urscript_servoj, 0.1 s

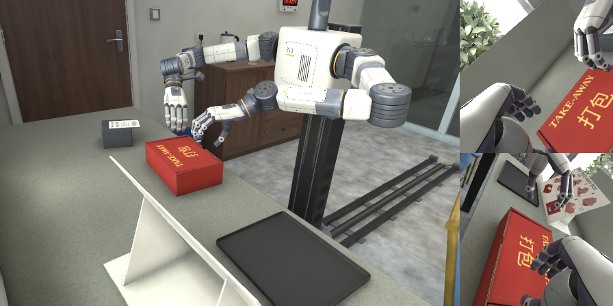R joints 71 45 -74 94 94 -52 -28, 587 -115 934, 9 10 -99, 37 92 13, 38, tips 15 20 124, 21 72 125, 4 74 125, -12 75 122, -27 78 109. L joints 81 47 -92 112 31 -42 60, 606 79 966, 35 -18 -92, -79 48 -40, 53, tips 15 -12 124, 21 -79 125, 4 -82 125, -12 -83 122, -28 -80 110. Torso joints 674. Base. Camera 1142 823 1366, -58 -69 -44, -78 62 6
servoj([1.2445, 0.7940, -1.2875, 1.6382, 1.6492, -0.9074, -0.4944]) # right
rq_move(155) # right
set_thumb([0.015, 0.020, 0.124]) # right
set_index([0.021, 0.072, 0.125]) # right
set_middle([0.004, 0.074, 0.125]) # right
set_ring([-0.012, 0.075, 0.122]) # right
set_little([-0.027, 0.078, 0.109]) # right
servoj([1.4212, 0.8144, -1.6047, 1.9538, 0.5483, -0.7302, 1.0434]) # left
rq_move(113) # left
set_thumb([0.015, -0.012, 0.124]) # left
set_index([0.021, -0.079, 0.125]) # left
set_middle([0.004, -0.082, 0.125]) # left
set_ring([-0.012, -0.083, 0.122]) # left
set_little([-0.028, -0.080, 0.110]) # left
set_torso([0.674])
set_base([0.000, 0.000, 0.0000])

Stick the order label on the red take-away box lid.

servoj([1.2011, 0.9119, -1.2704, 1.7606, 1.5413, -0.7689, -0.3149]) # right
rq_move(150) # right
set_index([0.021, 0.074, 0.125]) # right
set_middle([0.004, 0.073, 0.125]) # right
set_ring([-0.013, 0.074, 0.122]) # right
set_little([-0.027, 0.077, 0.109]) # right
servoj([1.4817, 0.8042, -1.6580, 1.8967, 0.6931, -0.6506, 0.9084]) # left
rq_move(162) # left
set_thumb([0.015, -0.022, 0.124]) # left
set_index([0.021, -0.071, 0.125]) # left
set_middle([0.004, -0.071, 0.125]) # left
set_ring([-0.012, -0.071, 0.122]) # left
set_little([-0.027, -0.074, 0.109]) # left
set_base([0.000, 0.000, -0.0002])
